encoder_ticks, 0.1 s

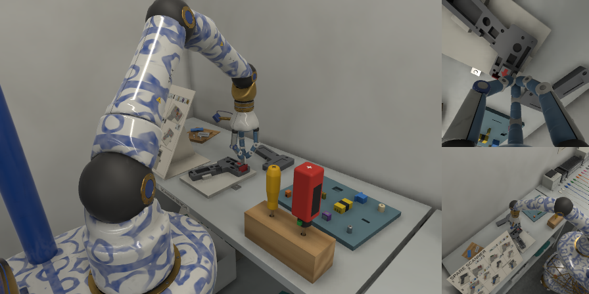R joints -37 43 -18 84 16 55 14, 542 227 868, -1 1 -100, 100 0 -1, 4, tips 0 -13 147, 7 5 148, -7 5 147. Torso joints 497. Base. Camera -70 -424 1303, 57 71 -42, 77 -64 -5
1629,2542,1839,3009,2233,2675,2204,4,0,-13,147,7,5,148,-7,5,147,497,0,0,2048

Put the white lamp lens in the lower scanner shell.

1631,2544,1842,3015,2236,2664,2201,0,0,-5,144,6,0,146,-5,2,145,497,0,0,2048
